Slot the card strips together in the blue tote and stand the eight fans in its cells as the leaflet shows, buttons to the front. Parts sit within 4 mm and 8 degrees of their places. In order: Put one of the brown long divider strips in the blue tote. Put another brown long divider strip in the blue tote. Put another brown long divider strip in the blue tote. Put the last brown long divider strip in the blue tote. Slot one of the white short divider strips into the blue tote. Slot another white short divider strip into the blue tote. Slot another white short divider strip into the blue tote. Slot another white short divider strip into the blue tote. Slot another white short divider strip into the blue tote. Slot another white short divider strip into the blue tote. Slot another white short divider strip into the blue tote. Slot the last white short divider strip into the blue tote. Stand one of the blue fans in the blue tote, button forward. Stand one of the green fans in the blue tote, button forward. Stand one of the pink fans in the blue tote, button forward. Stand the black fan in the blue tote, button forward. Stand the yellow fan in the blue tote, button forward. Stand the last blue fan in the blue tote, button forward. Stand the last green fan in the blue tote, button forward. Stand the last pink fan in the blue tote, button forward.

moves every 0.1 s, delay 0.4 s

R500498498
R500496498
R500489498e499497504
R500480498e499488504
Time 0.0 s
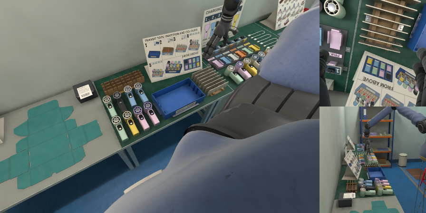C556 R587646458500600499424500435152t500408677i515590678m485590678e619492374

R499473498e499481503
R499472498e499481503
R500472498e499481503
R500474499e498482504
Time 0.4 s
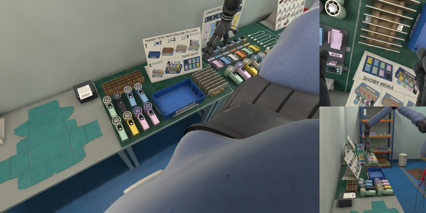C556 R587646458500600499424499435152t500408677i515590678m485590678e619493374

R500477498e498484504
R500479498e499486504
R500485498e499490506
hold
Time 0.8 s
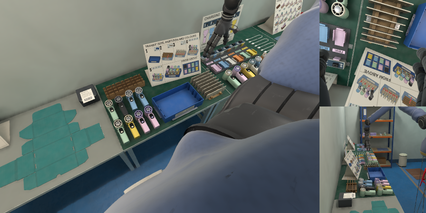C556 R587645458500600499424500435152t500408677i515590678m485590678e619493374

hold
hold
hold
hold
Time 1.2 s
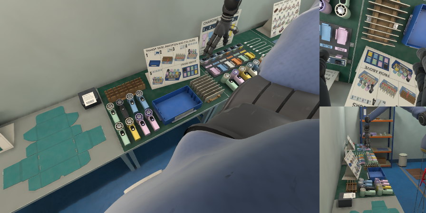C556 R587646458500600499424499435152t500408677i515590678m485590678e619493374

R500484498t500506500i500494500m500494500
R500470498t500512500i500488500m500488500
R499464498t500511500i500489500m500489500
R499469498t500510499i500490499m500490499
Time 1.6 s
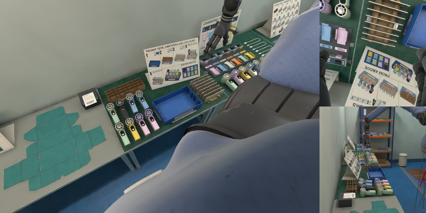C556 R587647458500600499424499435152t500408677i515590678m485590678e619492374

R500481498t500507499i500490499m500490499
R500492499t500506500i500489500m500489500
Rt500506500i500488500m500488500
Rt500507500i500488500m500488500
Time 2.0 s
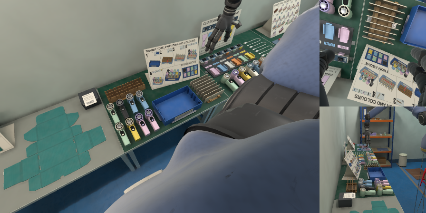C556 R587636458500600500424500435136t500420677i515578679m485578679e619487371

Rt500508500i500488500m500488500
Rt500508500i500488500m500488500
R500497496t500508500i500488500m500488500
R499496496t500509500i500488500m500488500
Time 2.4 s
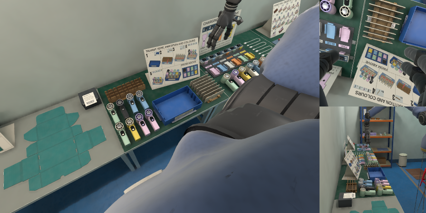C556 R587633458500600499424499435114t500428677i515565678m485565678e618484370

R499496496t500509500i500488500m500488500
Rt500510500i500488500m500488500
Rt500509500i500488500m500488500
Rt500511500i500488500m500488500
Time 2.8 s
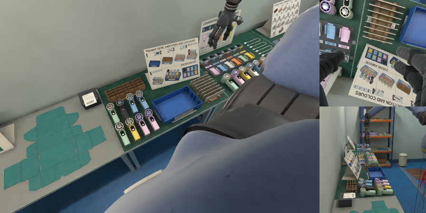C556 R587633458500600499424500435090t500438677i515550678m485550678e619484369

Rt500512500i500488500m500488500
Rt500512500i500488500m500488500 B500501498
Rt500512500i500488500m500488500 B500510489
Rt500512500i500488500m500488500 B501525474
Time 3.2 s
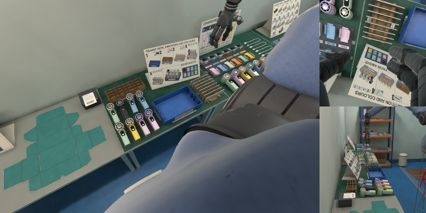C556 R587633457500600499424500435065t500449677i515536678m485536678e619484369

Rt500512500i500495500m500495500 B503540457
Rt500512500i500495500m500495500 B504550445
Rt500512500i500496500m500496500 B506557437
Rt500503500i500498500m500498500 B506557438
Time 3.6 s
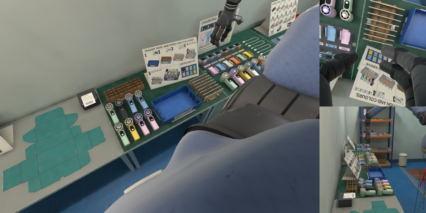C556 R586634457500600499424499435036t500464677i515522678m485522678e617483369

Rt500506498i500493498m500493498 B504550446
Rt500505500i500499500m500499500 B502538459
Rt500506499i500496499m500496499 B500522476
Rt500510496i500493497m500493497
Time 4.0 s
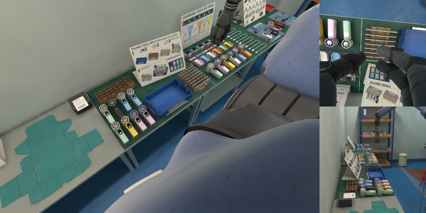C556 R586631457500600500424500435015t500478677i515516678m485516678e617482373

Rt500501500i500501500m500501500
hold
hold
Ri500503501m500503501
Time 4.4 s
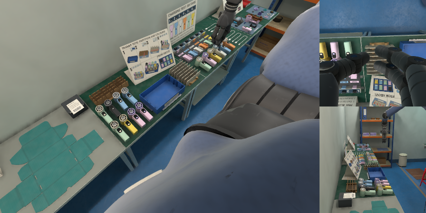C556 R588633459500600499424500435006t500484676i515512677m485512677e620485372

hold
hold
hold
hold
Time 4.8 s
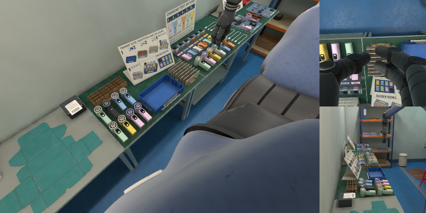C556 R587633457500600499424499435006t500484676i515513677m485513677e618484368

hold
hold
Re508514502
Re517525501
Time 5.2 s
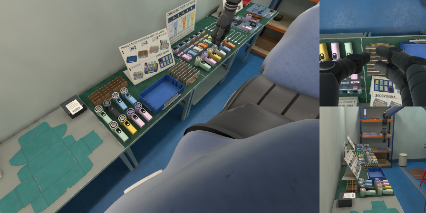C556 R587633458500600499424500435008t500484676i515514678m485514678e619484369

Re521531501
Re519532502
Re517532502
R499499498e516534502
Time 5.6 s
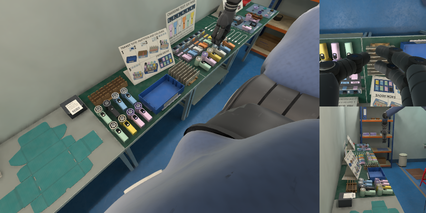C556 R587632457500600499424500435008t500484676i515514678m485514678e620485369

Re515534502
R499499497e513533502
Re512534502
Re511537503
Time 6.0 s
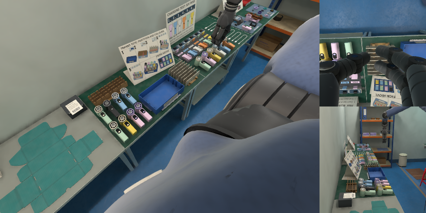C556 R587633458500600500424499435008t500484676i515514678m485514678e629496367

Re510538503
Re508536503
R499499497e507537503
Re506537503
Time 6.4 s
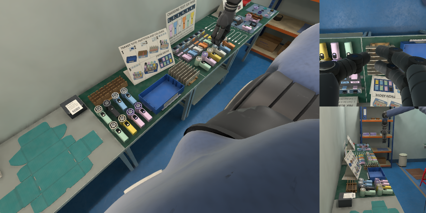C556 R587633457500600500424500435008t500484676i515514678m485514678e636508366

Re504537504
Re503531503
hold
hold
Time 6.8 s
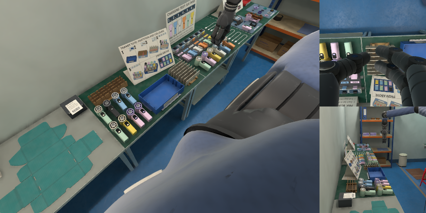C556 R587633458500600500424499435008t500484676i515514678m485514678e640521366

hold
R494512492500502500500e497501503
R487527486500504500500e497508504
R480540481500506500500e498525505
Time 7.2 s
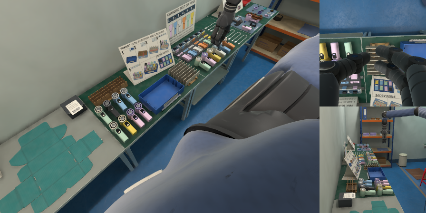C556 R587633458500600500424500435008t500484676i515514678m485514678e642531366

R474544479500508500500
R468548478500510500500
R464546478501510500500
R463540480500510500500
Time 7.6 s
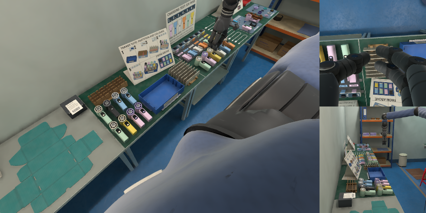C556 R583640454500600499421500438008t500484676i515514678m485514678e642530367

R464533483500510500500e488560506
R465528485500509500500e485544508
R467523487501508499500e484529510
R468520488500507499500e485523510
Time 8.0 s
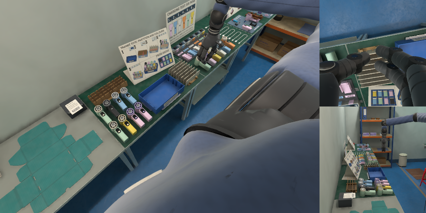C556 R570660446501600499414500450008t500484676i515514678m485514678e641548368

R469517489500507500500e484521510
R466518489500508500500e482520511
R463518489500509500500e479519513
R459517490501510500500e476518515
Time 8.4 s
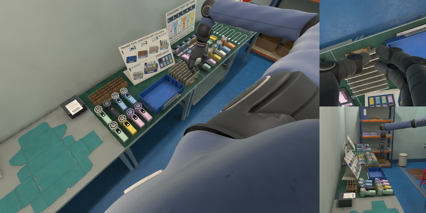C556 R556672441501600499408501461008t500484676i515514678m485514678e636568372

R457515490501510500500e474516516
R455514491500511500500e470515518
R451512491500512500500e466514520
R447512491500512500500e462513521
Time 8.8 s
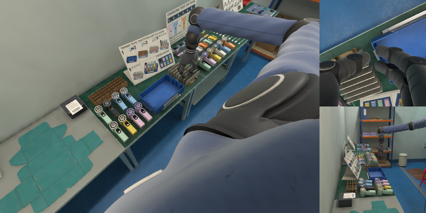C556 R542680437501600499404501473008t500484676i515514678m485514678e628576377

R443510491501513500500e458512522
R440508492501514500500e453510523
R437507493500515500500e447508524
R436504494500515500500e445505523
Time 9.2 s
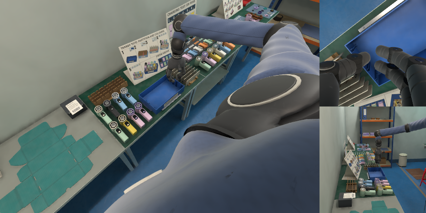C556 R522687434501600499401501489008t500484676i515514678m485514678e616582384

R435502495500515500500e443504521
R435501496501514500500e442503519
R435500496501514500500e441500517
R435498497501514500500e439501514
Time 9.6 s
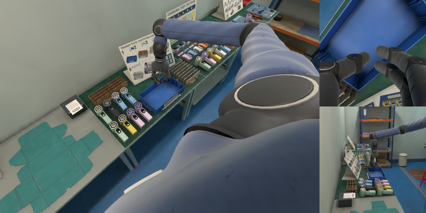C556 R497691431502600498401502510008t500484676i515514678m485514678e596586394

R436496498501514500500e438499512
R438496499500513500500e438488512
R438496500500513500500e436475512
R437495501501512500500e431464511
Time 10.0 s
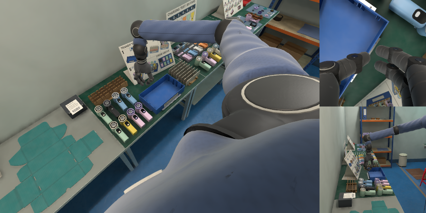C556 R470693430502600498405503531008t500484676i515514678m485514678e573587402

R436495501501512500500e427462507
R436494503501511500500e429470500
R436495504501511500500e429485493
R436498505501510500500
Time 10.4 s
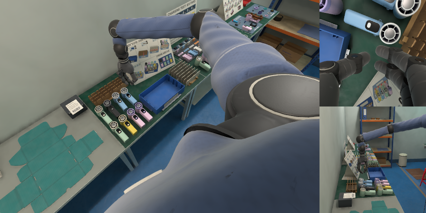C556 R444692430503600497413504549008t500484676i515514678m485514678e546581407

R437503505501509500500e428502481
R441509505501508501500e429503478
R448514506501506501500e433508474
R464520505e448518475
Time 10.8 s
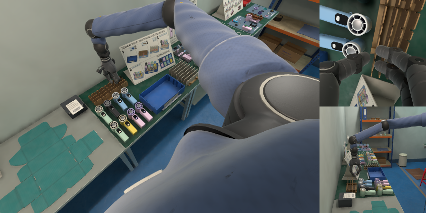C556 R418691432503600497422505562008t500484676i515514678m485514678e517569408

R480521504
R494514502
hold
R502500498
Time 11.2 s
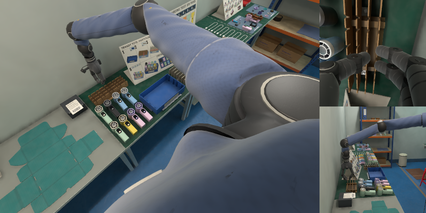C556 R395696435503600496429505570008t500484676i515514678m485514678e488570399

R501500497501500500500
hold
R500500496
R501505491499500499500
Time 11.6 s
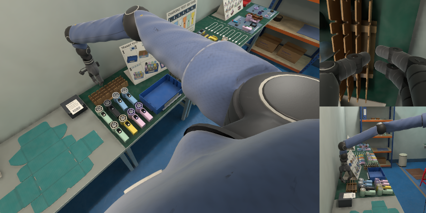C556 R392701436503600497429504570008t500484676i515514678m485514678e480574394

R501510487498500498500
R501512490
R500511495
R500510498
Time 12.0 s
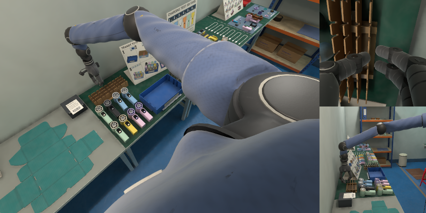C556 R391702436503600497429504570008t500484676i515514678m485514678e480574394

R500510498
R500509499
R499506499500500500500
R499502499
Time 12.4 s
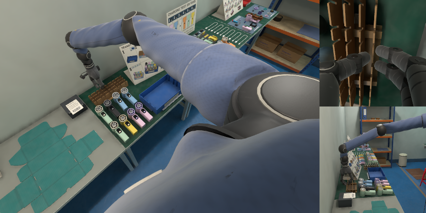C556 R392707433504600495429507570008t500484676i515514678m485514678e478578392

hold
hold
Rt500500501
hold
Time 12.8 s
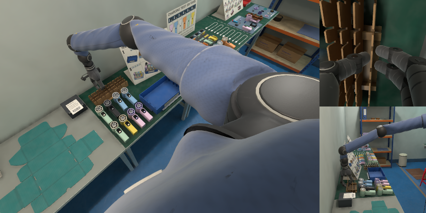C556 R391711433505600495429507570008t500484676i515514678m485514678e476581390

Rt500499501
R501499499
R502500499
hold
R501499498
hold
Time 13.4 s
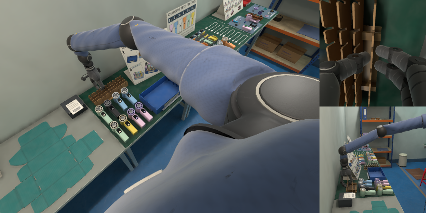C556 R391711433504600495429507570007t500485677i515514678m485514678e476581390

Rt500505500i500496500m500496500
R501498497
Rt500505500i500496500m500496500
R502498497t500501500i500495500m500495500
Rt500506497i500496498m500496498
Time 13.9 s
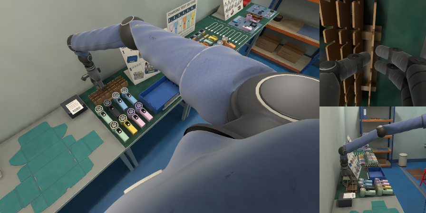C556 R391711433505600495429507570007t500485677i515514678m485514678e476581390

Rt500514493i500490495m500490495
R500495498t500522488i500485492m500485492
R500482499t500522488i500484492m500484492
R501466498i500484493m500484493
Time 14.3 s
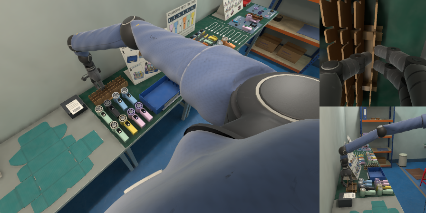C556 R392711433504600495429507570000t500488677i515511678m485511678e476581391

R508453493t500521489e517466515
R516452483500500500500e528460520
R528464473501500500500e541471522
R536482463501500501500e547489521
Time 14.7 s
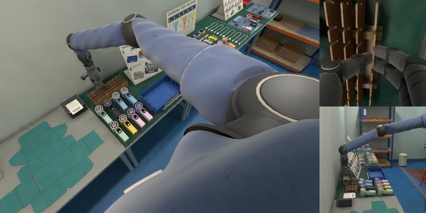C556 R392707433504600495429506570000t500490676i515510677m485510677e478579392

R542494457e553498517
R545498454500500501500e552503514
R546500452500500501500e550503511
R547501451500500501500e549503509
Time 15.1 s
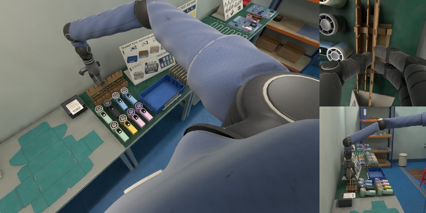C556 R400691425503600498429504570000t500490676i515510677m485510677e492565401

R548500451500500501500e544505506
R549500452501500500500e543506504
R551500458501500500500e545505503
R555502465500500501500e550503502
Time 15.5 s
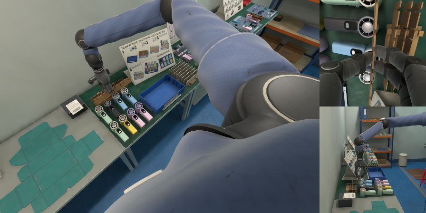C556 R418690407501600500429501570000t500490676i515510677m485510677e515564408

R560502478e556501500
R564501490500500500500e561500497
R565502503e564499494
R563503512e566495492
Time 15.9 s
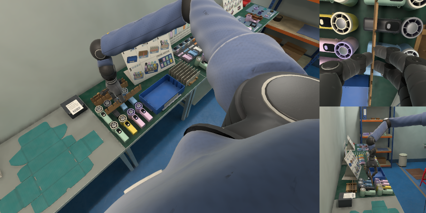C556 R439690389499600502429498570000t500491676i515510677m485510677e534565410

R562503519e565493489
R561503521
R559503520
R556502520
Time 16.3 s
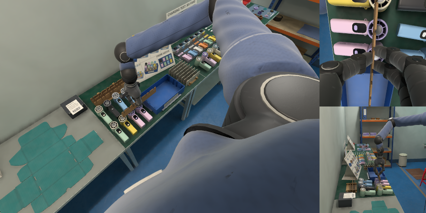C556 R465692387498600503429497570000t500491676i515510677m485510677e558564410

R547501517
R536501513
R521500507
hold
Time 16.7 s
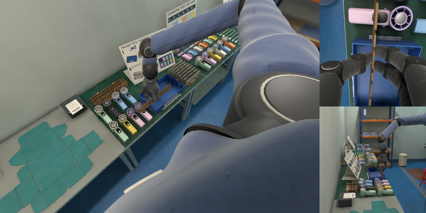C556 R489693396498600502429497570000t500491676i515510677m485510677e585561404

hold
hold
hold
hold
